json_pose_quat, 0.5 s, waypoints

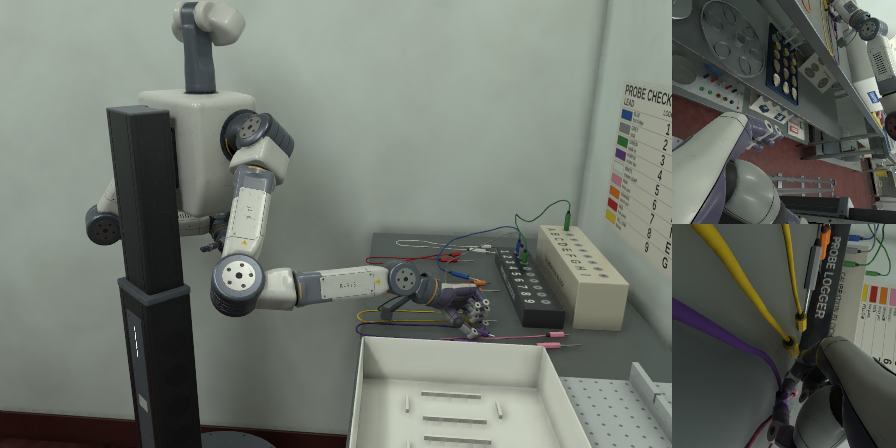R 295 -665 5, 18 -80 -57, 98 22 1, 1, tips 18 33 108, 19 55 110, 7 43 65, -9 41 57, -21 40 53. L 98 27 15, -83 -56 -4, -51 73 46, 96, tips 15 12 123, 21 -106 124, 4 -106 125, -13 -107 122, -28 -104 102. Base. Camera -656 -1246 591, 64 70 -31, 74 -67 1
{"right": {"position": [0.295, -0.665, 0.005], "rotation": [0.363, 0.555, 0.692, -0.286], "gripper": 0.001, "thumb": [0.018, 0.033, 0.108], "index": [0.019, 0.055, 0.110], "middle": [0.007, 0.043, 0.065], "ring": [-0.009, 0.041, 0.057], "little": [-0.021, 0.040, 0.053]}, "left": {"position": [0.098, 0.027, 0.015], "rotation": [0.693, 0.364, -0.620, 0.040], "gripper": 0.096, "thumb": [0.015, 0.012, 0.123], "index": [0.021, -0.106, 0.124], "middle": [0.004, -0.106, 0.125], "ring": [-0.013, -0.107, 0.122], "little": [-0.028, -0.104, 0.102]}, "base": [0.000, 0.000, 0.000]}

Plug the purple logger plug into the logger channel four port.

{"right": {"position": [0.299, -0.662, 0.041], "rotation": [0.356, 0.574, 0.683, -0.277], "gripper": 0.000, "thumb": [0.019, 0.047, 0.098], "index": [0.022, 0.036, 0.097], "middle": [0.007, 0.045, 0.062], "ring": [-0.010, 0.042, 0.055], "little": [-0.022, 0.042, 0.050]}, "left": {"rotation": [0.693, 0.365, -0.620, 0.040]}}
